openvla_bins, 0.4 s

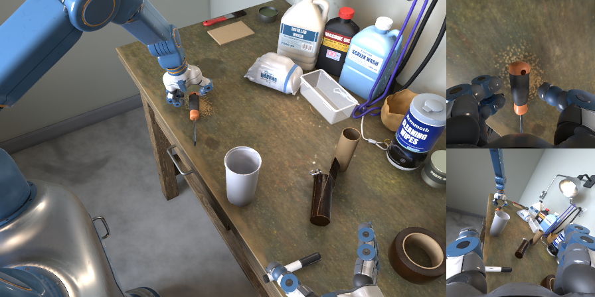R 144 158 532, -17 -70 69, 89 -40 -20, 115, tips 0 -72 116, 15 70 117, -15 70 117. L -95 -160 1096, 24 50 83, 96 -21 -15, 45, tips 0 35 108, 15 -33 109, -15 -33 109. Camera 779, 0 -65 -76

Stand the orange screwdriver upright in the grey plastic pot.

128 128 128 128 128 128 255 128 128 128 128 128 128 128 128 128 133 138 144 128 129 129 101 128 128 128 128 128 128 128 128 128
